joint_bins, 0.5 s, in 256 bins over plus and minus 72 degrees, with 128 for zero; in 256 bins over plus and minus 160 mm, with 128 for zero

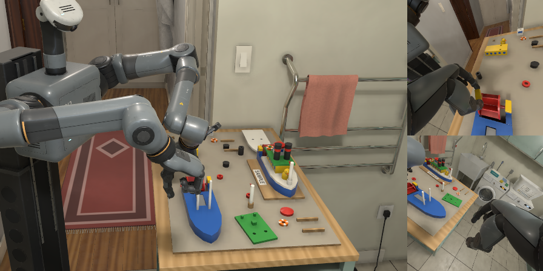R joints 85 94 -70 104 116 -61 -1, 581 -294 1150, -11 10 -99, 84 54 -4, 22, tips 17 20 123, 26 73 125, 6 44 75, -13 40 66. L joints 98 42 -93 105 119 -103 -124, 455 101 986, 16 20 -97, 89 -46 5, 13, tips 17 -25 123, 25 -64 125, 6 -45 65, -13 -42 58. Torso joints 666. Base. Camera 881 -1122 1711, -27 87 -42, 95 31 4

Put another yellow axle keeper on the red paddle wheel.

128 128 128 128 128 128 128 58 128 128 128 128 128 128 128 128 128 128 128 128 134 126 119 142 116 134 109 0 128 128 128 128 128 128 128 128 128 128 128 128 128 128 128 128
